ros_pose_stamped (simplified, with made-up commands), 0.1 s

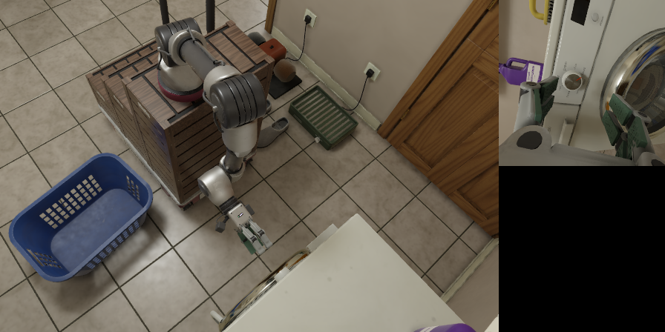R 865 -245 782, 96 -1 -29, -29 2 -96, 84. Camera 1009 -540 1948, -29 35 -89, 65 76 8
pose: {position: {x: 0.8651, y: -0.2452, z: 0.7822}, orientation: {x: -0.558, y: 0.576, z: -0.422, w: 0.422}}
gripper: {position: 0.0836}

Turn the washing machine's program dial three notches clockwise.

pose: {position: {x: 0.8623, y: -0.2456, z: 0.7833}, orientation: {x: -0.562, y: 0.579, z: -0.417, w: 0.418}}
